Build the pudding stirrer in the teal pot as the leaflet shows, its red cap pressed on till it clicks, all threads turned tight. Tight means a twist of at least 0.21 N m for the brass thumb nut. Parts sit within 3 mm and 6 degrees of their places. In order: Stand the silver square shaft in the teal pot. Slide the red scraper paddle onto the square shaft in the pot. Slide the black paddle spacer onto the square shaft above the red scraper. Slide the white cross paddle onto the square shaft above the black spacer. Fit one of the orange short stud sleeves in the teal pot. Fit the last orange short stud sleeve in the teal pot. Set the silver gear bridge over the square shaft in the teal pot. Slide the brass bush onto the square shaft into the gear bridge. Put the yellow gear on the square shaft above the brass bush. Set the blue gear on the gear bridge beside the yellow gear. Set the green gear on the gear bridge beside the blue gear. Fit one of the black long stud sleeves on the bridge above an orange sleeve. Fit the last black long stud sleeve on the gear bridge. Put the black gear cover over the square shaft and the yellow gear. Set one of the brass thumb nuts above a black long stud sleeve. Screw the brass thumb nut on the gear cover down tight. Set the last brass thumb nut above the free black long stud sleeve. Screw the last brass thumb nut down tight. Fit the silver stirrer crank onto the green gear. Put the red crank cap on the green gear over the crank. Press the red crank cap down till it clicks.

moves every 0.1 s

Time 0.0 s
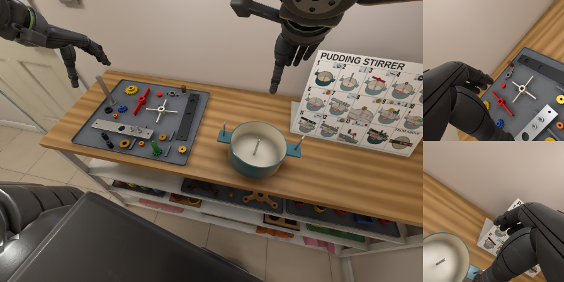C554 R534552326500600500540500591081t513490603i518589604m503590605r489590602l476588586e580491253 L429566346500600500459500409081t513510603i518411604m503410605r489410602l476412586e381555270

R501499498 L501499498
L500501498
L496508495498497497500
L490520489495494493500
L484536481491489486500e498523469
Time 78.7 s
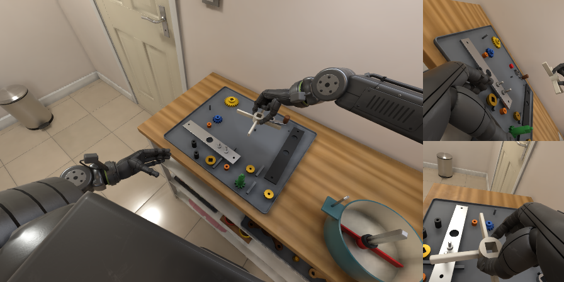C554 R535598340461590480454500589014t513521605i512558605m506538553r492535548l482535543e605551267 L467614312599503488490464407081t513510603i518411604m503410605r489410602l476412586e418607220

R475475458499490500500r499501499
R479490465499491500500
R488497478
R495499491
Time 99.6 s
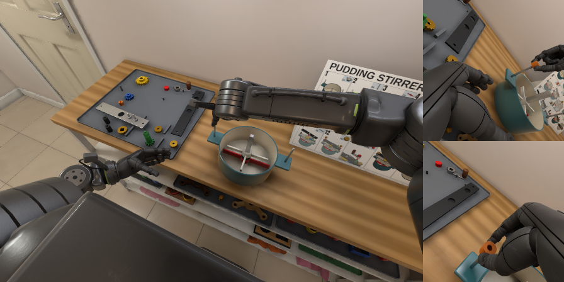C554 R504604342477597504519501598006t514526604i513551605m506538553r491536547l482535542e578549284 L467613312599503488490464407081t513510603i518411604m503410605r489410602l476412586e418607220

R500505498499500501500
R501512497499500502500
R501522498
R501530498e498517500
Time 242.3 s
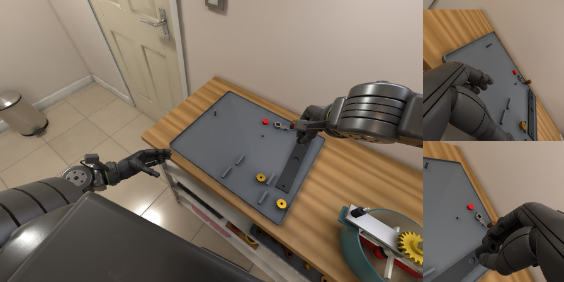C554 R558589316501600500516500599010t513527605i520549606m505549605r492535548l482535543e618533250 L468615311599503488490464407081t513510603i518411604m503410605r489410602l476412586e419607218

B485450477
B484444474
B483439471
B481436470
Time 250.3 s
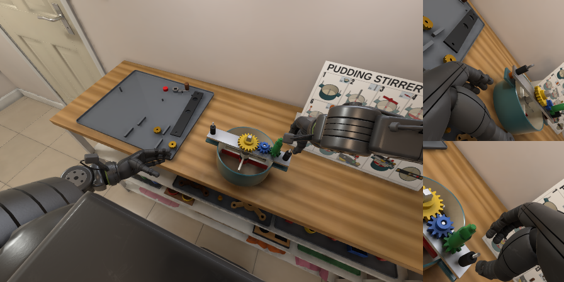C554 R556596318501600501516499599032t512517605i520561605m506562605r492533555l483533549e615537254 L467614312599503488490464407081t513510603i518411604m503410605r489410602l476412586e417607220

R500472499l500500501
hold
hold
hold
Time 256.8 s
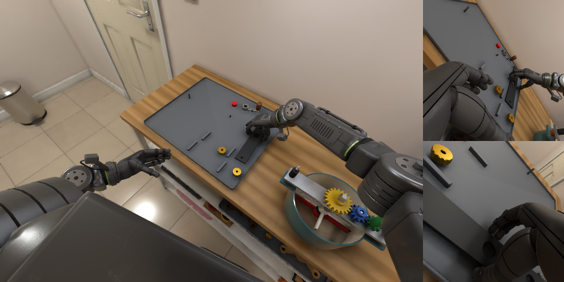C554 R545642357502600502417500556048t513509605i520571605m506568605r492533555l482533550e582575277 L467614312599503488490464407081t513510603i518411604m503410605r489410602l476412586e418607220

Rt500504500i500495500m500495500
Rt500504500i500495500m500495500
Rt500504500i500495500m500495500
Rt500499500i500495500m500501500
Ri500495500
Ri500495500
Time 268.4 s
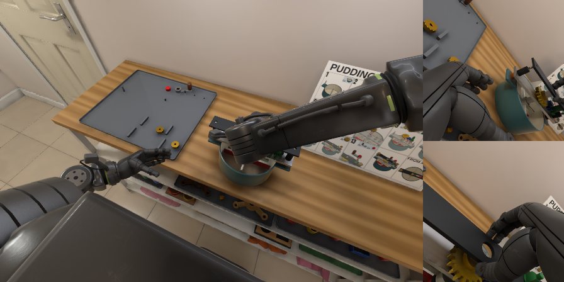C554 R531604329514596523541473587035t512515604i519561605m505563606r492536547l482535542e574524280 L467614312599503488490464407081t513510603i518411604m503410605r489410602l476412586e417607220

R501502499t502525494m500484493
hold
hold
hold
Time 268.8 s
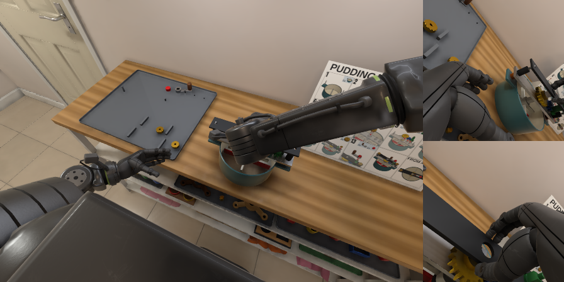C554 R532605329514596523541473587035t512514604i520560605m506563605r492536547l482535542e574524280 L467614312599503488490464407081t513510603i518411604m503410605r489410602l476412586e417607220

R500501498500500501500
R500503498500501502500
R500506498
R500508499
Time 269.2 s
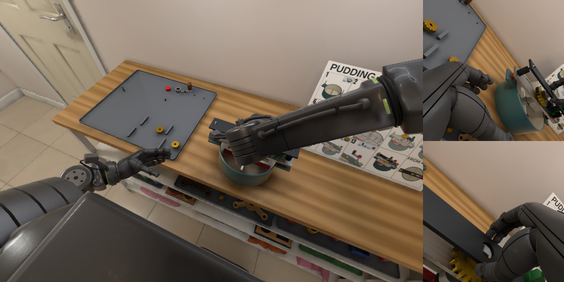C554 R531606329513597522542474587035t512514605i520560605m506563605r492536547l482535542e575525281 L467614312599503488490464407081t513510603i518411604m503410605r489410602l476412586e417607220

R500507499
R500505499
hold
hold
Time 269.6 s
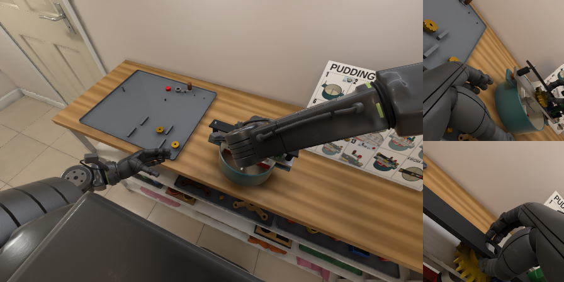C554 R531608329513597523542474587026t512522603i520559605m506562605r492536547l482535542e574527281 L467614311599503488490464407081t513510603i518411604m503410605r489410602l476412586e417607219

Rt502518494m499488496
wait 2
Rt502516495
R500499498499500501500
hold
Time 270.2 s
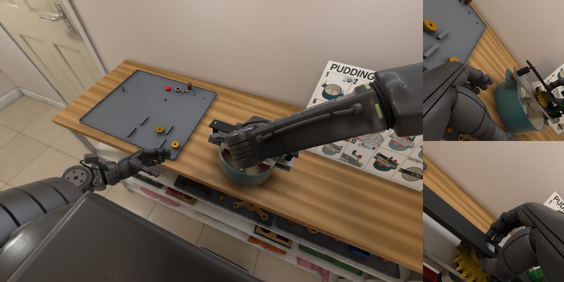C554 R531608329513596523542473587026t512523603i520560605m505562605r492536547l482535542e574527281 L467614311599503488490464407081t513510603i518411604m503410605r489410602l476412586e417607219

R500498498
R500496498
R500495498
R500494498
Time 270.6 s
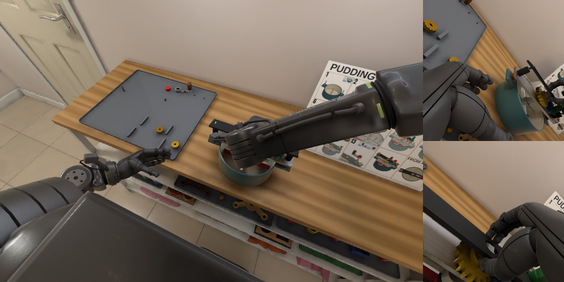C554 R531608329513596523542474587026t512523603i520560605m505562605r492536547l482535542e574527281 L467614311599503488490464407081t513510603i518411604m503410605r489410602l476412586e417607219

hold
hold
hold
hold
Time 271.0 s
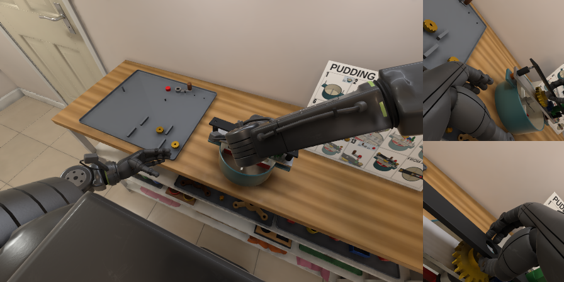C554 R531607329512596523542474587026t512523603i520560605m505562605r492536547l482535542e575526281 L467614311599503488490464407081t513510603i518411604m503410605r489410602l476412586e417607219

R500499496506500496500e481493503
R499501495513501491500e454480504
R498502494518501488500e425473503
R498501495516501488500t501512497i498487497m499487495e423476499
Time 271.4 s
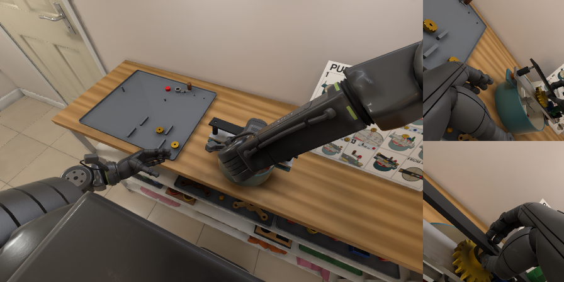C554 R531608329523589539538455581018t513529601i520560605m505560604r492536547l482535542e555519281 L467614311599503488490464407081t513510603i518411604m503410605r489410602l476412586e417607219

R499500495510501492500t500508498m499486495e446486497
R500499496t502510497i499489497m500491497
Rt502517494i499488497m500491498
R502499498500500500500i499487497m500492498
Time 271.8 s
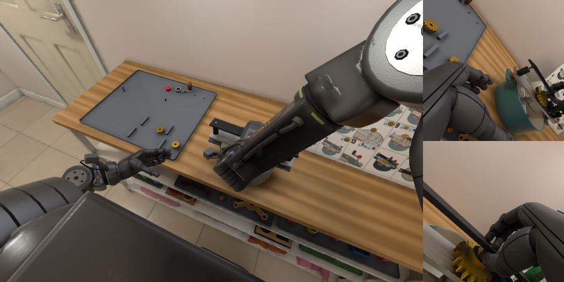C554 R531608329526586543537450578010t513530602i519556605m505551602r492536547l482535542e549518281 L467614312599503488490464407081t513510603i518411604m503410605r489410602l476412586e418607220

Rm500493499
R501500499t502517493i499486496
hold
Ri499487496
hold
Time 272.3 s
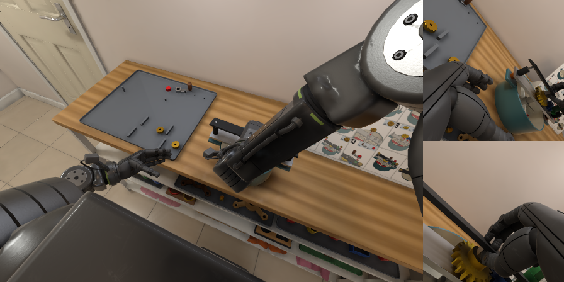C554 R531607329527586544537449578010t514530602i520555605m506550603r492536547l482535542e549518281 L467614312599503488490464407081t513510603i518411604m503410605r489410602l476412586e418607220

hold
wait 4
R501500499497500502500t501511496i499492498m499496499
R501500499496500502500t500502500i500499500m500499500e511500500
R501500499495500503500t500499500i500501500m500501500
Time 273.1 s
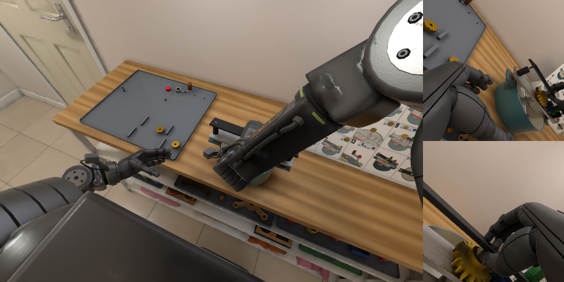C554 R531607329526587542537451578012t513529603i519556605m505550603r492536547l482535542e550518281 L467614312599503488490464407081t513510603i518411604m503410605r489410602l476412586e418607220

R501500499494500503500t500499500i500502500m500502500e518502501
R501500500493500503500t500499499i500502500m500503500
R501499500493500503500t500499499i500503500m500503500e520501500
R501499500493500503500t500492500i500508500m500510501r500500501l500499502e520503500
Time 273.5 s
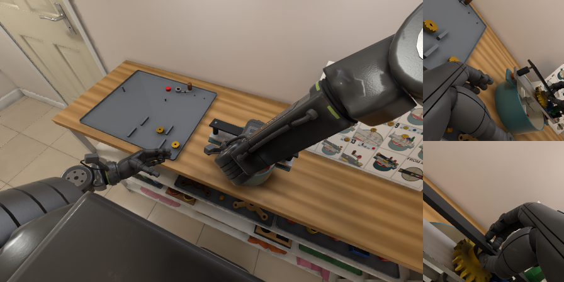C554 R531608329523590536539458582017t513526603i520558605m505553603r492536547l482535542e556518281 L467614312599503488490464407081t513510603i518411604m503410605r489410602l476412586e418607220

R501499499494500503500t500483501i500514499m500518502r500499503e521504500
R501499499494500503500t500475501i500517500m500524502l501498505
R501499499494500503500t499483501i500510500m500514501r500498505l500500503e519503499
R501499499494500503500t499493500i500503500m500505500r500500503l500500502e519507500
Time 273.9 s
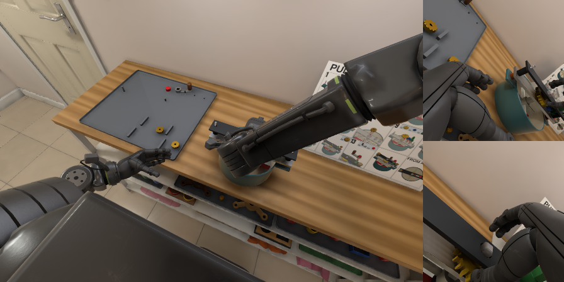C554 R531608329520594528540466585061t513502604i520576605m505576605r492534552l482534547e564520281 L467614312599503488490464407081t513510603i518411604m503410605r489410602l476412586e418607220

R500499499494500503500t500501500r500500503l500500501
R501499499495500503500r500500503l501499503e516507500
R501499499496500502500e515507500
R501499499497500502500
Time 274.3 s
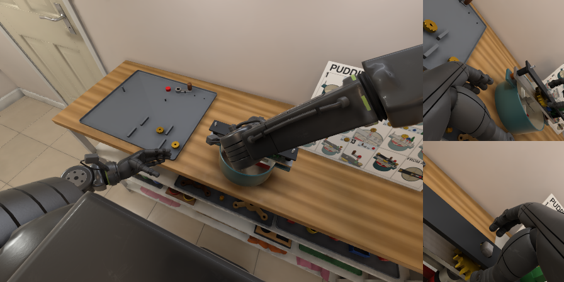C554 R531608329517596522541472587059t513504604i520575605m505575605r492534555l482533549e568522281 L467615312599503488490464407081t513510603i518411604m503410605r489410602l476412586e418607220

R501499499497500501500e512508500
hold
hold
hold
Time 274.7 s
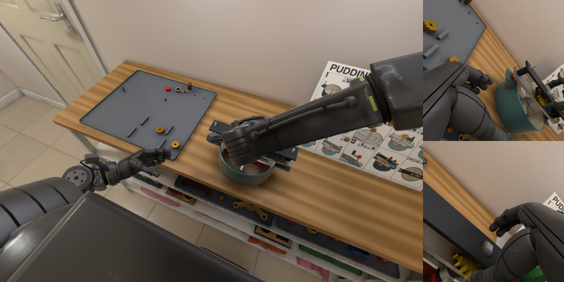C554 R531608329516597520542475588059t513504604i520575605m505575605r492534555l482533550e571524281 L467614312599503488490464407081t513510603i518411604m503410605r489410602l476412586e418607220

hold
R501494500497499504500m500499500e513502497
R502489501493499507500e521500493
R503485502490499509500
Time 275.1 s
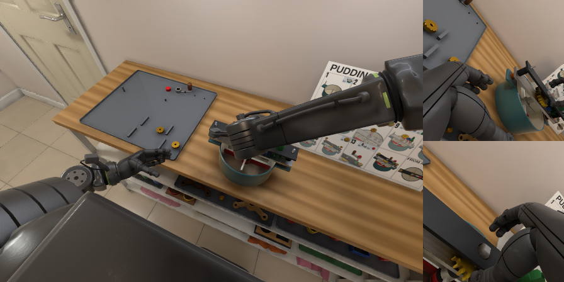C554 R531606329512598515542482589058t513504604i520575605m505575605r492534555l482533550e574524280 L467614312599503488490464407081t513510603i518411604m503410605r489410602l476412586e418607220

R503485502489499509500
R502484502489498510500
R502484502490498509500
R502483501493499506500
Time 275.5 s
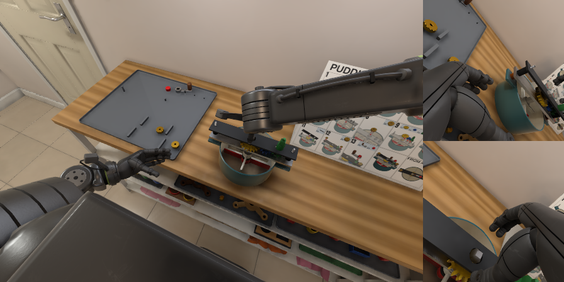C554 R531600330501600502541498591058t513504604i520575605m505574605r492534555l482533550e581522277 L467614312599503488490464407081t513510603i518411604m503410605r489410602l476412586e417607220

R501481500
R501479499499500501500
R500478498e502487493
R501484498e501489495
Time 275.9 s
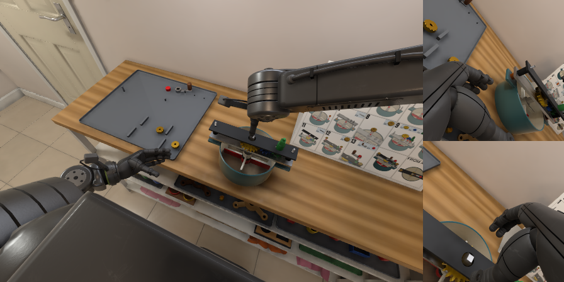C554 R532593330499600500541500591058t513504604i520575605m505574605r492534555l482533550e583519275 L467614312599503488490464407081t513510603i518411604m503410605r489410602l476412586e417607220

hold
hold
hold
R500499499
hold
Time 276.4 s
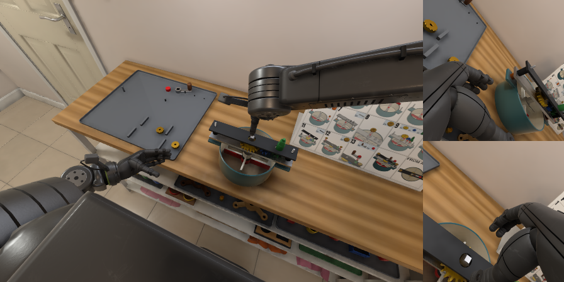C554 R532593330499600500541500591058t513504604i520575605m505574605r492534555l482533550e583518274 L467615312599503488490464407081t513510603i518411604m503410605r489410602l476412586e418607220

B501505500
B502514500
B504525500
B506535501
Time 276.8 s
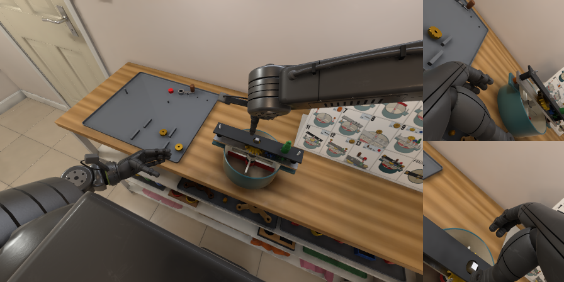C554 R531592330499600500541500591058t513504604i520575605m505574605r492534555l482533550e583518274 L466614312599504488490464407081t513510603i518411604m503410605r489410602l476412586e418607220

B507544501
B508551501
B509556500
B510560501
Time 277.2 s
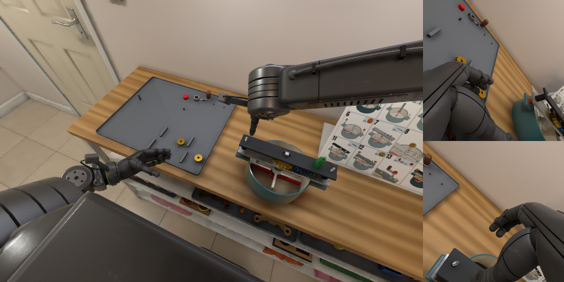C554 R531592330499600500541500591058t513504604i520575605m505574605r492534555l482533550e586518273 L467615312599503488490464407081t513510603i518411604m503410605r489410602l476412586e420607218

B511562501
B511563501
B510561501
B509558501
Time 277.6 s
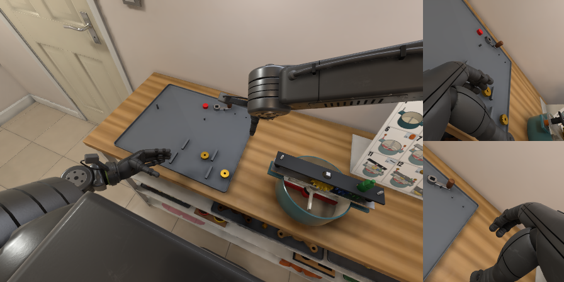C554 R532593330499600500541500591058t513504604i520575605m505574605r492534555l482533550e584518273 L467615311599503488490464407081t513510603i518411604m503410605r489410602l476412586e418607219

B508552501
B508546500
B506538500
B505529500
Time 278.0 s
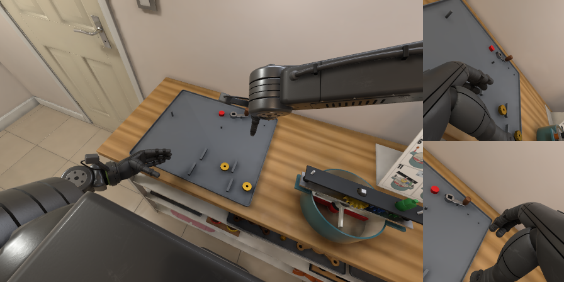C554 R532593329499600500541500591058t513504604i520575605m505574605r492534555l482533550e586517272 L467615311599503488490464407081t513510603i518411604m503410605r489410602l476412586e420607218

B503518501
B502508500
hold
hold
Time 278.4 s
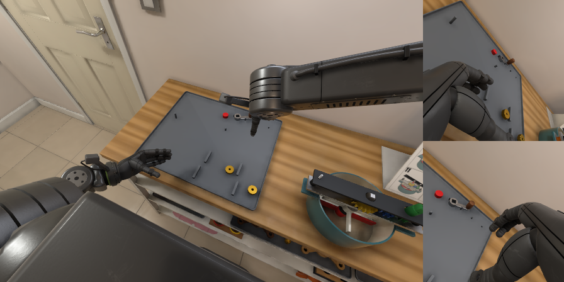C554 R532592330499600500541500591058t513504604i520575605m505574605r492534555l482533550e583517274 L467614311599503488490464407081t513510603i518411604m503410605r489410602l476412586e417607220

hold
hold
R498500500
hold
